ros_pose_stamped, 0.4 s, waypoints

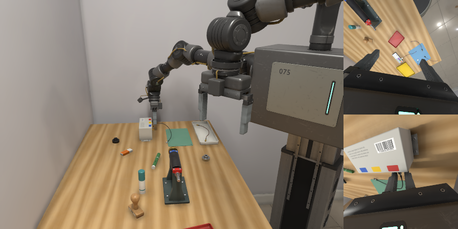R 47 -796 52, 22 26 -94, -61 -72 -35, 19. L 451 -74 386, 0 0 -100, 0 100 0, 110. Base. Camera 964 261 635, -66 -66 -36, -71 71 0
right_pose: {position: {x: 0.0465, y: -0.7965, z: 0.0517}, orientation: {x: -0.924, y: 0.339, z: -0.061, w: 0.164}}
right_gripper: {position: 0.0188}
left_pose: {position: {x: 0.4514, y: -0.0745, z: 0.3864}, orientation: {x: 0.000, y: -1.000, z: 0.000, w: 0.001}}
left_gripper: {position: 0.1100}
base: {forward: 0.0000, left: 0.0000, turn_left: 0.000}

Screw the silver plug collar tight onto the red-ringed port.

right_pose: {position: {x: 0.0486, y: -0.7941, z: 0.0518}, orientation: {x: -0.935, y: 0.343, z: 0.031, w: -0.082}}
right_gripper: {position: 0.0192}
left_pose: {position: {x: 0.4512, y: -0.0733, z: 0.3866}, orientation: {x: 0.000, y: -1.000, z: 0.000, w: 0.001}}
base: {forward: 0.0000, left: -0.0001, turn_left: 0.000}
